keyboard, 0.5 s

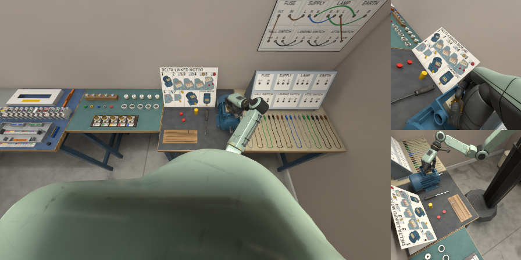R 220 725 559, -7 98 17, -39 -19 90, 4, tips 22 40 129, 24 73 131, 8 52 89, -14 49 79. Base. Camera 914, 0 88 48, 100 0 0

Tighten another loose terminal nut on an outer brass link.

> i1 e1 x1 thumb 0 1 0
